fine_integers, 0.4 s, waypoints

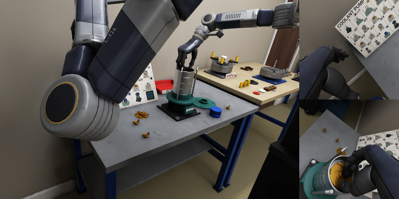R 523 -133 242, 0 -1 -100, -8 100 -1, 29, tips 16 25 124, 24 69 126, 6 69 125, -10 41 59, -21 40 54. L 382 328 337, 0 0 -100, -100 0 0, 96, tips 15 12 123, 21 -106 124, 4 -106 125, -13 -107 122, -28 -104 102. Base. Camera -222 424 491, 80 -40 -43, -41 -91 8
52258,-13296,24202,-1333,31374,-142,2856,1573,2520,12434,2362,6901,12564,550,6852,12533,-1012,4108,5931,-2148,3970,5388,38241,32839,33668,-22163,22242,-44,9600,1502,1199,12308,2111,-10567,12423,401,-10621,12530,-1256,-10690,12154,-2816,-10437,10222,0,0,0

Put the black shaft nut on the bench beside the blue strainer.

52142,-13196,24301,8714,30226,-70,2842,1484,2503,12435,2349,6878,12566,650,6864,12534,-1010,4037,6459,-2135,3895,5841,38279,32922,33609,-22165,22236,-56,9600,1501,1198,12309,2112,-10566,12424,401,-10619,12530,-1257,-10691,12154,-2816,-10436,10223,8,-7,-2
